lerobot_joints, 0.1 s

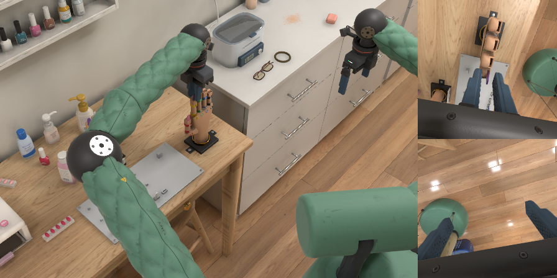R joints -66 83 95 120 102 -116 26, 464 -630 267, 0 0 -100, 0 -100 0, 110. L joints 114 1 -102 76 115 -85 -15, 774 -248 239, 1 1 -100, -100 -6 -1, 18. Torso joints 483. Base. Camera -106 528 1313, 49 -47 -74, -68 -73 1
{"right_j1.pos": -65.8, "right_j2.pos": 82.6, "right_j3.pos": 94.9, "right_j4.pos": 120.3, "right_j5.pos": 102.3, "right_j6.pos": -116.0, "right_j7.pos": 25.6, "right_grip.pos": 100, "left_j1.pos": 113.8, "left_j2.pos": 1.4, "left_j3.pos": -101.8, "left_j4.pos": 75.9, "left_j5.pos": 114.7, "left_j6.pos": -85.4, "left_j7.pos": -15.1, "left_grip.pos": 16, "t1.pos": 482.9, "forward.pos": 0.0, "left.pos": 0.0, "turn_left.pos": 0.0}

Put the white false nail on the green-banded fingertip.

{"right_j1.pos": -65.8, "right_j2.pos": 82.6, "right_j3.pos": 94.9, "right_j4.pos": 120.3, "right_j5.pos": 102.3, "right_j6.pos": -116.0, "right_j7.pos": 25.6, "right_grip.pos": 100, "left_j1.pos": 114.2, "left_j2.pos": 1.4, "left_j3.pos": -101.1, "left_j4.pos": 75.5, "left_j5.pos": 115.0, "left_j6.pos": -86.4, "left_j7.pos": -15.3, "left_grip.pos": 16, "t1.pos": 483.0, "forward.pos": 0.0, "left.pos": 0.0, "turn_left.pos": 0.0}
